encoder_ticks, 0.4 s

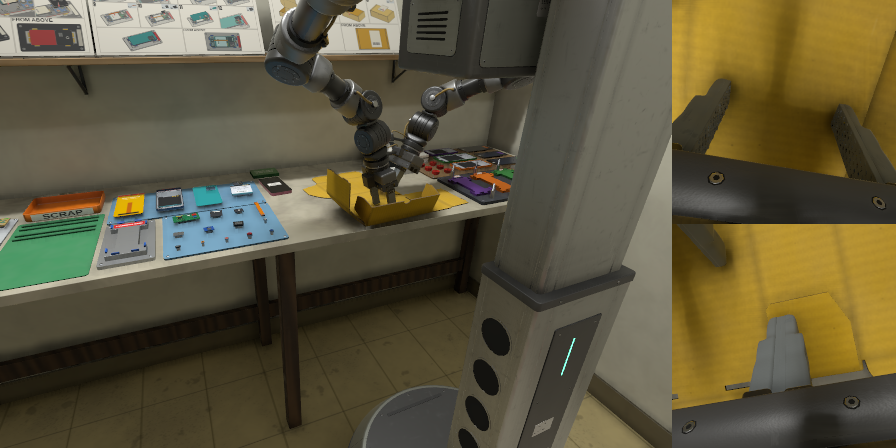R joints 56 19 -92 63 -46 2 33, 519 -71 28, -3 50 -87, 100 6 0, 0. L joints 65 6 -117 80 -43 -16 72, 428 3 17, 1 -24 -97, -100 -4 0, 80. Torso joints 887. Base. Camera -470 547 463, 82 -36 -44, -40 -92 1
2688,2260,1001,2768,1527,2076,2429,0,2786,2111,721,2956,1556,1866,2871,80,887,0,0,2048

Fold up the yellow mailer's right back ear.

2755,2284,978,2858,1426,1982,2518,0,2776,2108,715,2936,1566,1873,2857,80,887,0,0,2048
